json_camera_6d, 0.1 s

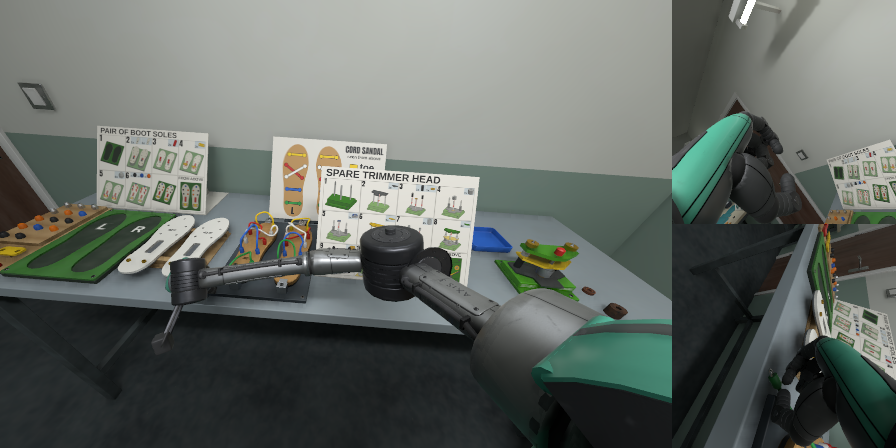R -325 160 559, 10 37 93, -97 -17 17, 0, tips 17 36 105, 18 57 107, 7 43 69, -10 41 62, -21 39 56. L -391 -227 73, -37 15 92, 25 97 -6, 15, tips 17 -26 106, 17 -68 108, 7 -43 74, -10 -40 66, -21 -39 59. Base. Head -27 28. Camera 471, 5 -83 -55
{"right": {"position": [-0.325, 0.160, 0.559], "rotation": [-0.216, 0.916, -0.339, -0.971, -0.166, 0.170], "gripper": 0.000, "thumb": [0.017, 0.036, 0.105], "index": [0.018, 0.057, 0.107], "middle": [0.007, 0.043, 0.069], "ring": [-0.010, 0.041, 0.062], "little": [-0.021, 0.039, 0.056]}, "left": {"position": [-0.391, -0.227, 0.073], "rotation": [0.896, -0.207, 0.393, 0.248, 0.967, -0.058], "gripper": 0.015, "thumb": [0.017, -0.026, 0.106], "index": [0.017, -0.068, 0.108], "middle": [0.007, -0.043, 0.074], "ring": [-0.010, -0.040, 0.066], "little": [-0.021, -0.039, 0.059]}, "base": [0.000, 0.000, 0.000], "head": [-0.463, 0.482]}

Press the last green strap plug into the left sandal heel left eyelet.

{"right": {"position": [-0.325, 0.160, 0.559], "rotation": [-0.216, 0.916, -0.338, -0.971, -0.166, 0.170], "gripper": 0.007, "thumb": [0.017, 0.032, 0.106], "index": [0.017, 0.062, 0.107], "middle": [0.007, 0.043, 0.071], "ring": [-0.010, 0.041, 0.064], "little": [-0.021, 0.039, 0.058]}, "left": {"position": [-0.391, -0.227, 0.073], "rotation": [0.896, -0.207, 0.393, 0.248, 0.967, -0.058], "gripper": 0.015, "thumb": [0.017, -0.026, 0.107], "index": [0.017, -0.068, 0.108], "middle": [0.007, -0.043, 0.074], "ring": [-0.010, -0.040, 0.066], "little": [-0.021, -0.039, 0.059]}, "base": [0.000, 0.000, 0.000], "head": [-0.462, 0.482]}
